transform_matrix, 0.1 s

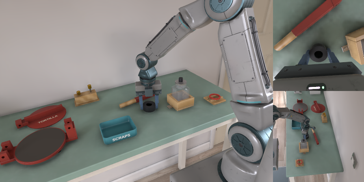R 465 147 18, 2 0 -100, -36 -93 0, 57. Camera -192 439 494, 83 -30 -48, -38 -92 -8
matrix: 0.932 -0.363 0.020 0.465 -0.363 -0.932 -0.004 0.147 0.020 -0.003 -1.000 0.018; gripper: 0.057

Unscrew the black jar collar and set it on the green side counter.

matrix: 0.931 -0.364 0.020 0.465 -0.364 -0.931 -0.004 0.146 0.020 -0.004 -1.000 0.015; gripper: 0.047
